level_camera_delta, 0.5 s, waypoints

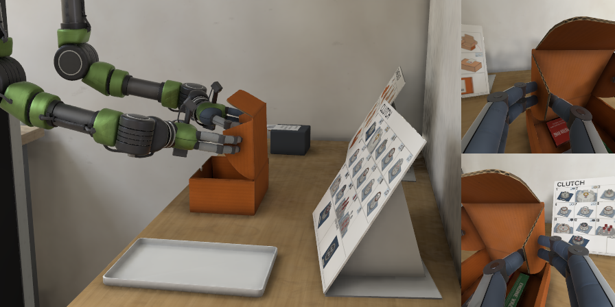R 6 323 1469, 97 19 16, 17 -3 -99, 0, tips 0 -10 145, 12 7 146, -12 5 145. L 45 322 1672, 84 19 -50, -52 4 -86, 0, tips 0 9 145, 12 -9 146, -12 -6 144. Base. Camera 1367, 0 23 97, 100 1 0

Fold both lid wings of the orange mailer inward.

R497503509500505498500t500513495i500486493m500492497 L495504493499495499500t500488494i500514494m500506498 B500500500
